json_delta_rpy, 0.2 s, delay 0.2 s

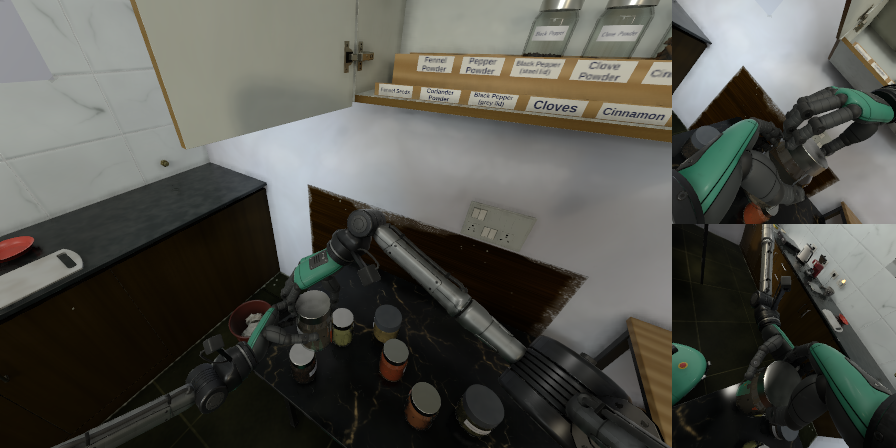R 432 46 1071, 0 0 -100, -13 99 0, 66, tips 15 9 124, 21 90 125, 5 90 125, -13 84 122, -27 85 109. L 428 57 1030, 18 -98 -7, -98 -18 0, 74, tips 16 -3 125, 21 -93 125, 4 -92 125, -13 -91 122, -27 -87 110. Base. Head 0 36. Camera 88 1 1530, 81 0 -58, 0 -100 0

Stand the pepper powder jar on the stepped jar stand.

{"right": {"grip": 0.53}, "left": {"grip": 0.62}, "base": {"forward": 0.3, "left": 0.1, "turn_left": -6.8}}
